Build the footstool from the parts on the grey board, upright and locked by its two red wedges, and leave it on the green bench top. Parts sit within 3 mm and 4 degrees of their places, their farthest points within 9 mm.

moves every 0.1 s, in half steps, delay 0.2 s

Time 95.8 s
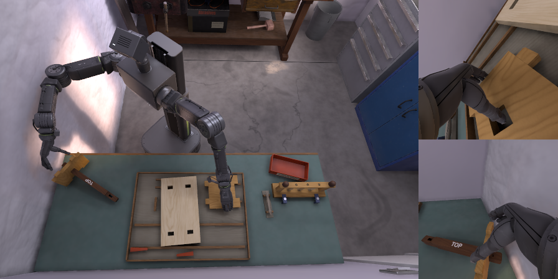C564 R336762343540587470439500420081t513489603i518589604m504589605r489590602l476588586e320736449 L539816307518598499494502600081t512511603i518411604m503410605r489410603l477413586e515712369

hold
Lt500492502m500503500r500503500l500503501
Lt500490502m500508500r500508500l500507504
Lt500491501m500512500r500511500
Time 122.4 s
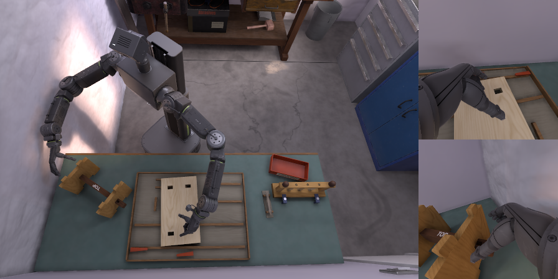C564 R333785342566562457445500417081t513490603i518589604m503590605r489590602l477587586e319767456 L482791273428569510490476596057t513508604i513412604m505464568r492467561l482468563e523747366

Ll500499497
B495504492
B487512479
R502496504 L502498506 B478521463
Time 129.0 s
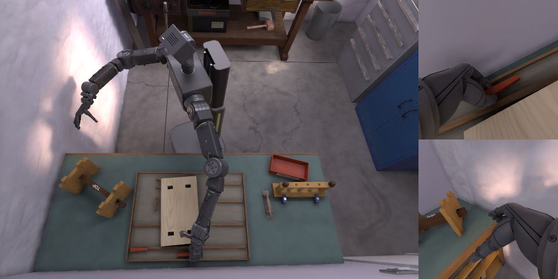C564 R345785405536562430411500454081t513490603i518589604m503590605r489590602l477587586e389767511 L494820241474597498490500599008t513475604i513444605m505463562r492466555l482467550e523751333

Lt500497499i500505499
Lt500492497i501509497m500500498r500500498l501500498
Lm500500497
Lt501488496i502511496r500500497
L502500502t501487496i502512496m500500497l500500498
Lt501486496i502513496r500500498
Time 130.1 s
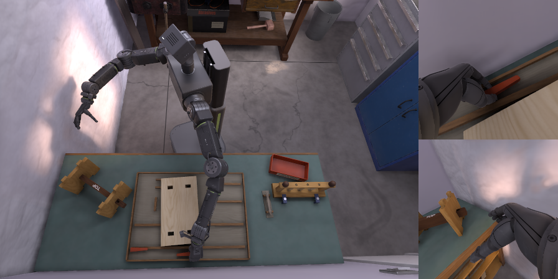C564 R345785405536562430411500454081t513490603i518589604m503590605r489590602l477587586e389767511 L494820241474597497490500599005t513473604i513448605m505463557r492466550l483466545e523751333

hold
R505496510500502500500t500505501i500492501m500494500r500494500l500496502 L500500502m500500498r500499499l500499499
R508492519500504500500t500511501i500486501m500488500r500489500l500492504 L500496502
R513486537500506502500t500514501i500486501m500487501r500489500l500492504 L502490504
R514480553500508502500t500513500i500488500m500487500r500489500l500494503 L500480504m500499499r499499499l500499499
R520472571498512502500t500512500i500489500m500488500r500489500l500492502 L492462505498500500500t501490497i501509497
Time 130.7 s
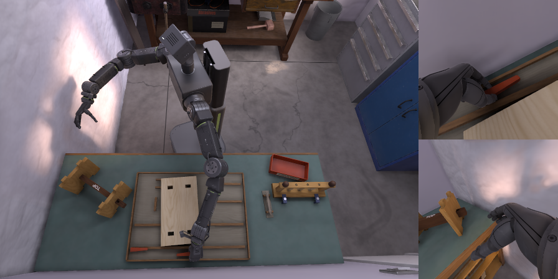C564 R345785406535562430411500455075t513495604i518581605m503584605r490584603l477584588e389767512 L494820241474597498490500599005t513473604i513448605m505463554r492465548l482466544e523751333

R524468582498514502500t500512500i500489500m500488500r500489500l500489501 L483446507t501494498i501506498
R527468590498516502500t500502500i500500499m500498500r500492500l500491501 L465428511496502502500m500500501r500500501l500500501
R527470592500516500500t500508499i500497499m500499499r500492500l500492500 L447416514494504502500m500501502
R525470594500516500500t499500500i500497500m500497500r500498500l500498500 L425404518492506503500l501501502
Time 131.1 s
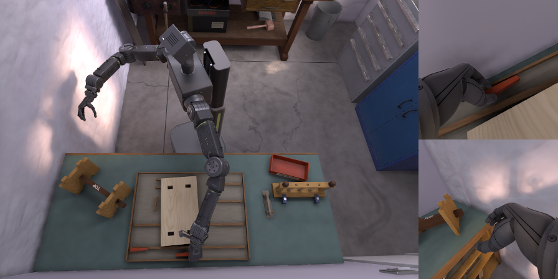C564 R348781416530562427408499461044t513510605i518566606m503568605r490570602l477572592e390765524 L492815242474597497490500599006t513473604i513447606m505462553r491465547l482465543e524747333

R523470594500516500500t500504500m500495500r500496500l500496500 L409398521490506503500t501492498i501508498l501501501
R524472596500516502500t500503500i500497500 L399392522488508505500t501491498i502509498
R524474596500516500500t500505500i500498500m500499500 L395390522488508505500t501490497i502511497m500499499r500499499l500500499
R524478598500516500500t501515497i500492499m500497499 L393392522488508505500t501489497i502512496l500499499
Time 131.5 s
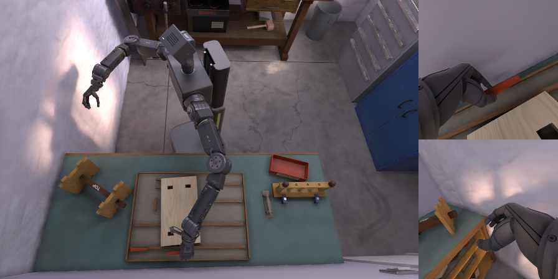C564 R352776432522562425404498471037t512514604i517563605m503564605r490564603l477566592e396763539 L481801244473596494492504600006t513474604i513447605m505463555r491465549l482466544e526739334

R522480599500518500500t500502500i500499500m500499500e557462582 L393392522488508505500t501487496i501513495m500499498
R520484599500518500500t500497500i500502500m500498500e560462576 L395392522488508505500i501514495r500500499
R518484599500518500500 L397392522488508505500t501486496l500500499
R518486599502516498500 L395392522488508505500i502513496
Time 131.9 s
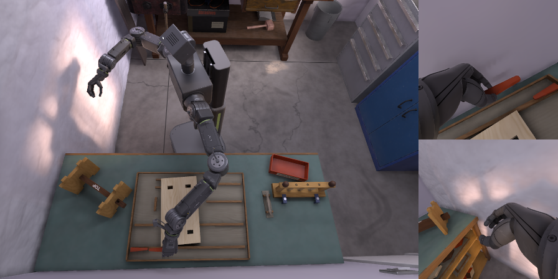C564 R355772448513562423402497481022t513524603i517557605m503562605r490562603l477563592e404758554 L463782247471595489497510599006t513473604i513448605m505462554r492464548l482465543e524742333

R516490599502516498500 L392390525486508505500
R514494599502516498500 L390388525486508503500
R510498602502518498500 L390390525486508503500
R508502600504518498500 L392390525488508503500
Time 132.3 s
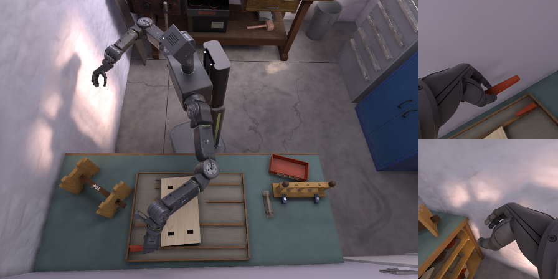C564 R358769464506562422400498491031t513518604i518561605m503561605r490562603l477563592e416752566 L445764250468593484501517599005t513473604i513447605m505462553r492464547l481465543e510755331

R508506598504516496500 L394394524488508503500
R505510588504514496500 L406402523488508503500
R504510576504512496500 L419416520490506503500
R502508556504510498500 L439436515492504503500
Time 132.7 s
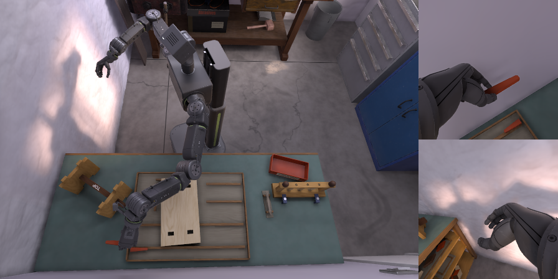C564 R359769481498563423400499502031t513518604i518561605m503561605r490562603l477563592e429744574 L427746254466592480505523597005t513473604i513447606m505462553r492464547l481465543e489752331

R501506540502508498500 L457454509494502502500t501489496i502513496
L476474506496502502500t501490497i502511497
R501500510 Lt500494498i501507498
Lt500494498m500501501r500500501l501500501
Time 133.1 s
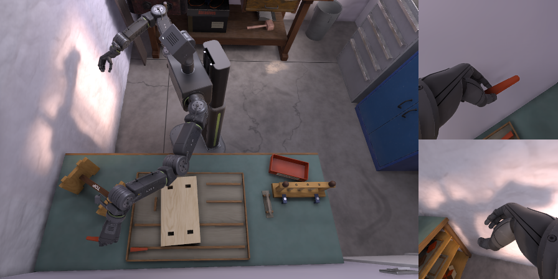C564 R359771492494565424400501508031t513518604i518561605m503561605r490562603l477563592e437739577 L415734256464590477507528596005t513473604i513447606m505462553r492464547l481465543e476744334

Lm500501502
Li501506498l501501502
Lt501493498r500500501
hold
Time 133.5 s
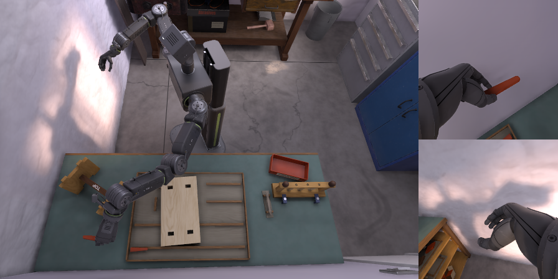C564 R359771493494565424400501509031t513518604i518561605m503561605r490562603l477563592e438739577 L413733256463590476508528596006t513474604i513447605m505463554r492464548l482465543e475743334

hold
R502500500 L502500500
hold
L502500500
hold
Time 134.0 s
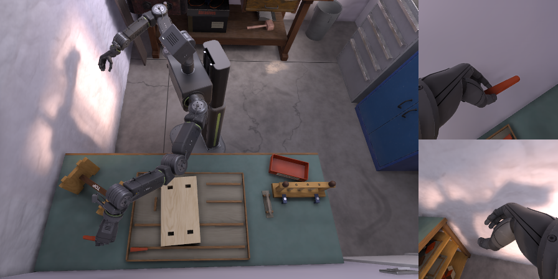C564 R358771493494565424400501509031t513518604i518561605m503561605r490562603l477563592e438739577 L413733256463590476508529596006t513473604i513447605m505463554r492464549l482466545e475743334

R502500502
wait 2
Rt500499501i500501501
Rt500493502i499508502m500493497r500496498l501499500
Rt500484501i498516501m501482483r501481488l503487497
Rt500477499i496522498m502477467r502472470l505473484
Rt500479497i496518497m501484463r502478462l505472468
Rt500486498i497512498m501494476r501492468l505484465
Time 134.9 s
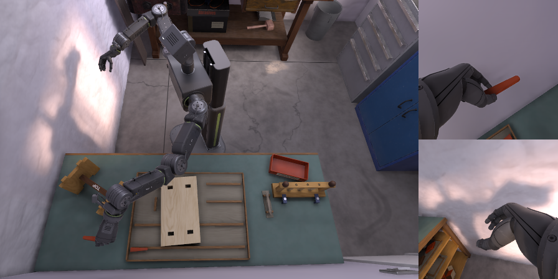C564 R359772493494565424400501509038t513511606i517570607m504552599r490554599l478560591e438739577 L413733256463590476508529596006t513473604i513447605m505463554r492464549l482466545e475743334

Rm500499492r500499485l501497477
Rm500500497r500500496l500500489
Rr500500498
Rr500500498 B500500501
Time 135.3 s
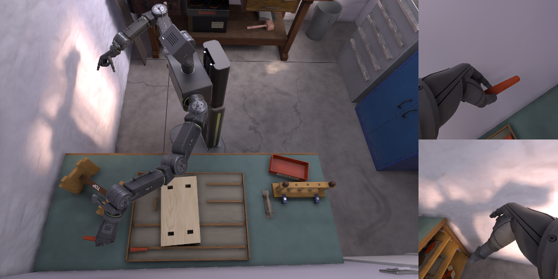C564 R359772493494565424400501509060t512490603i513589604m505536564r492533559l483532555e438739577 L413733256463590476508529596006t513473604i513447605m505463554r492464549l482466545e475743334

Rl500500499 B500499504
Rr500500499l500500499 B500498510
B500498515
B500497520
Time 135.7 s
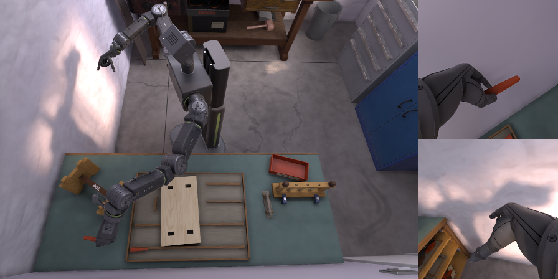C564 R358772492494565424400501508060t512489603i513587604m505536562r492533557l482532551e437739577 L414733256464590476507529596006t513473604i513447605m505463554r492464549l482466545e476743334

Rr500501499 B500496525
B500495531
B500495536
B500494540
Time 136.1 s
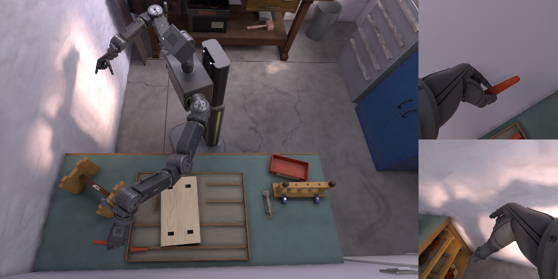C564 R356772486499565424400501503060t512489603i513587604m505536562r492533556l482532550e431739575 L425733253465590474502528596006t513473604i513447605m505463554r492464549l482466545e483743334

B500493545
B500492549
B500492554
B500491558
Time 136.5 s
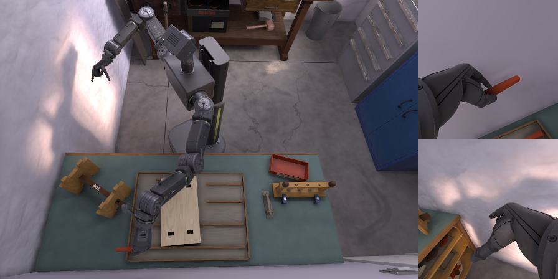C564 R354772471507565424400501491060t512489603i513587604m505536562r492534556l482532550e417739569 L449733248468590470491528595006t513473604i513447605m505463554r492464549l482466545e496743336

B501491562
B501490565
B501489569
B500489572
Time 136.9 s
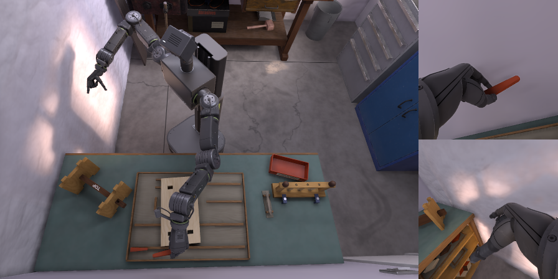C564 R353772451520565426403501475060t512489603i513587604m505536562r492534556l482532550e399739557 L484733246473590465475529593006t513473604i513447605m505463554r492464549l482466545e516743341

B500489575
B500488578
B501487581
B501487583
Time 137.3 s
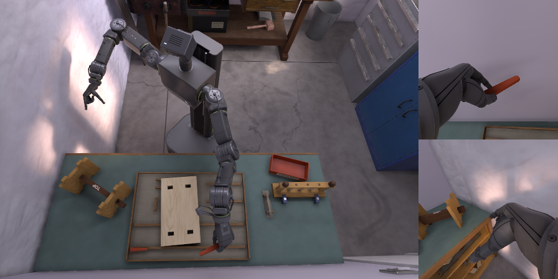C564 R356772425535565432411501455060t512489603i513587604m505536562r492534556l482532550e380739538 L527733252481590461457529585006t513473604i513447605m505463554r492464549l482466545e539743351

B501487584
B501487586
B501487588
B500487589
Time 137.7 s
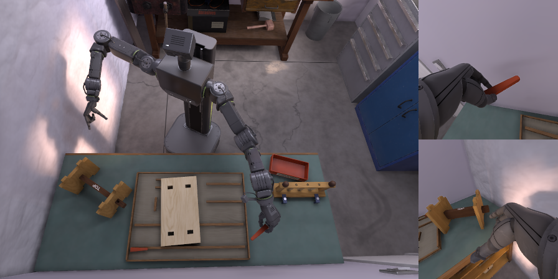C564 R366772397550565443424501435060t512489603i513587604m505536562r492534556l482532550e362739513 L573733270491590457438528573006t513473604i513447605m505463554r492464549l482466545e561743369

B500486589
B501486590
B501486590
B501486590
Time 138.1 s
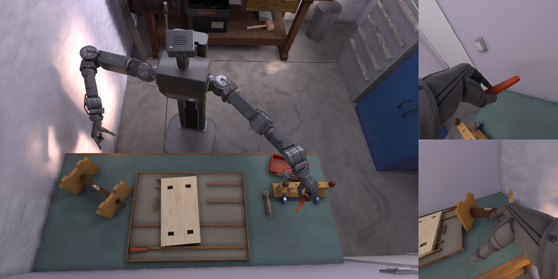C564 R385772370563565457443501418060t512489603i513587604m505536562r492534556l482532550e351739481 L618733301502590456421528554006t513473604i513447605m505463554r492464549l482466545e581743393

B501486589
B501487589
B501487587
B500487586
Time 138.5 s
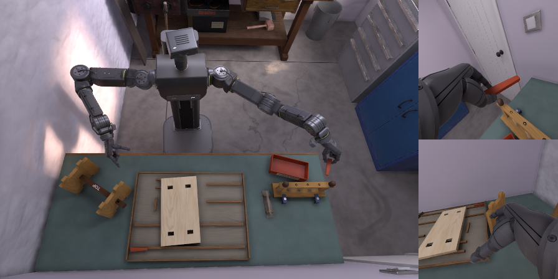C564 R410772349572565475466501406060t512489603i513587604m505536562r492534556l482532550e348739447 L653733343514590459410528532006t513473604i513447605m505463554r492464549l482466545e593743422

B500487584
B501487582
B501487580
B501488577
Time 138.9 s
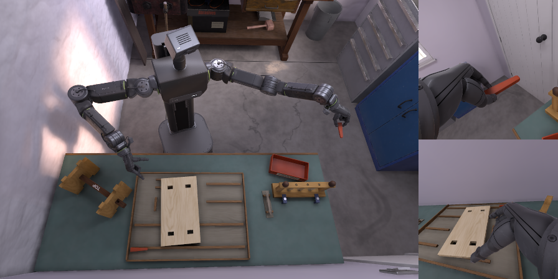C564 R439772336576565494491501400060t512489603i513587604m505536562r492534556l482532550e354739415 L675733390524590463404528508006t513473604i513447605m505463554r492464549l482466545e598743452

B500489574
B500489571
B500490568
B501490565
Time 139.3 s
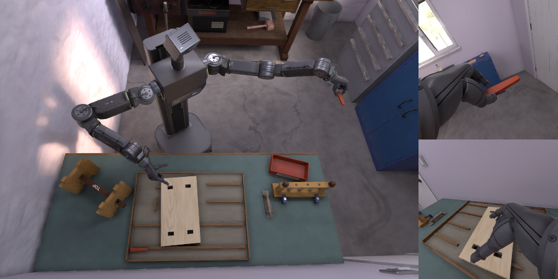C564 R466772330575565511514501401060t512489603i513587604m505536562r492534556l482532550e366739389 L685733436531590470405529486006t513473604i513447605m505463554r492464549l482466545e595743479

B501491561
B500491557
Lt502493498i501507498m500500501 B500492552
B500493548
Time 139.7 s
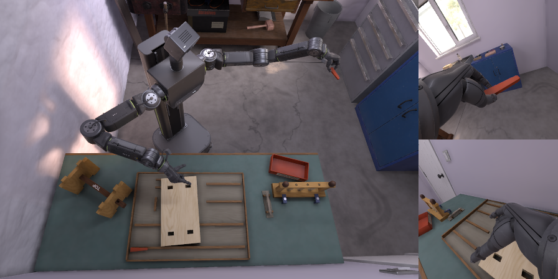C564 R491772330572565526532501405060t512489603i513587604m505536562r492534556l482532550e381739368 L684733477537590476410528468006t513473604i513447605m505463554r492464549l482466545e588743501

L496498502t501494499i501506499 B500494543
B500494538
B500494534
B500495529
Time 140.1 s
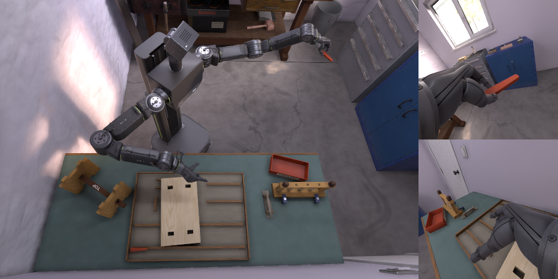C564 R508772334567565535546501411060t512489603i513587604m505536562r492534556l482532550e394739356 L679733506540590482415529456006t514473604i513447605m505463555r492464549l482466545e580743517

B500497524
B500498518
B500498514
B500498508
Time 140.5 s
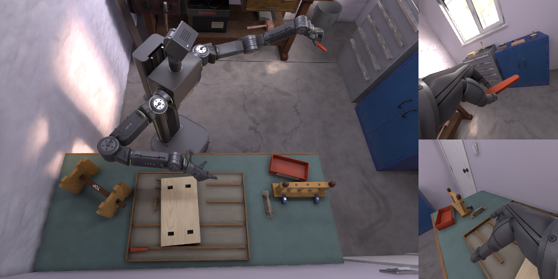C564 R518772337564565541553501415060t512489603i513587604m505536562r492534556l482532550e403739349 L674733523541590485419529449006t514473605i513447606m505463555r492464549l482466545e574743526

hold
Lt500493498i501508498
Lt500494498i501507498
hold
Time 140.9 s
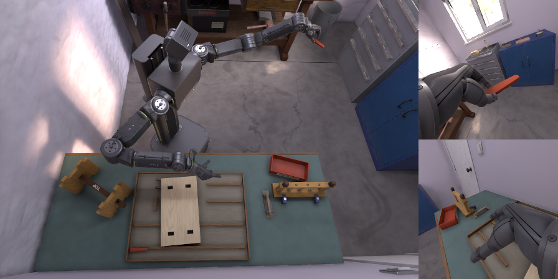C564 R522772338563565543555501417060t512489603i513587604m505536562r492534556l482532550e406739347 L672733529542590486421528446006t514473605i513447606m505463555r492464549l482466545e572743528

Lt500494498
hold
hold
hold
